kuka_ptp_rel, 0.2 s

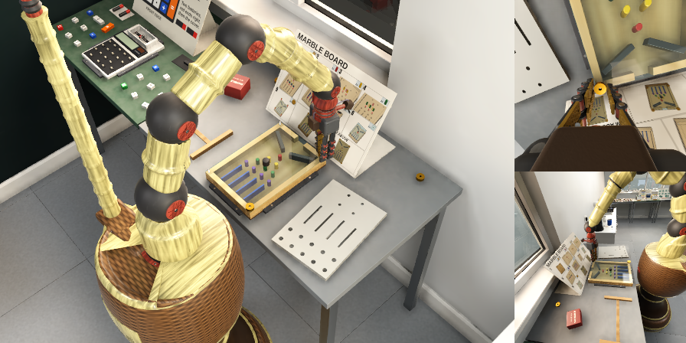R joints 4 19 34 90 1 36 -167, 592 -36 66, 1 0 -100, 29 96 1, 26. Torso joints 162. Camera -386 -840 1499, 42 48 -77, 71 -70 -5

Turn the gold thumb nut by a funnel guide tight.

PTP_REL {A1 -0.11, A2 0.24, A3 -0.06, A4 -0.19, A5 -0.41, A6 0.11, A7 13.29}
GRIP(19.6)
